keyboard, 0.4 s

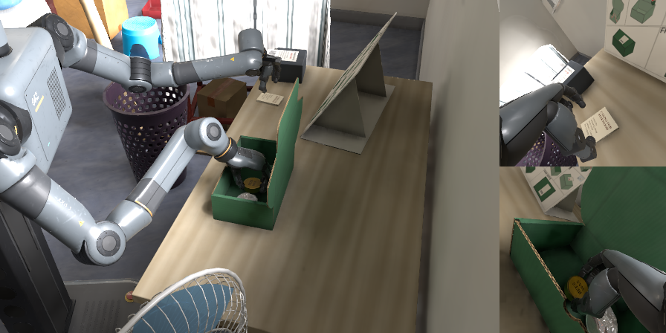R -7 893 992, 5 100 1, 99 -5 13, 40, tips 16 18 123, 26 76 125, 6 72 124, -15 68 121. L 49 866 1449, 0 100 0, -41 0 -91, 38, tips 17 -9 118, 27 -84 121, 6 -44 74, -13 -40 67. Base. Camera 926, -1 64 76, 100 2 0

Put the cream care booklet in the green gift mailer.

R> a1 f6 x15 L> f22 x6 thumb 0 -5 0 index -1 4 -1 middle 0 0 -3 ring 0 0 -2
